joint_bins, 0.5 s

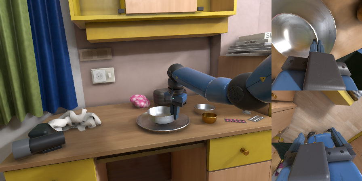R joints -25 36 71 0 -107 25, 584 18 758, 0 0 -100, 0 -100 0, 94. L joints 56 45 57 3 -91 -62, 449 737 772, 15 11 -98, -11 -99 -13, 6. Torso joints 533. Camera -253 445 1073, 79 58 -21, 58 -81 -7

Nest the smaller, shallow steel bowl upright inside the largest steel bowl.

128 128 128 128 128 128 255 128 128 129 128 128 128 88 128
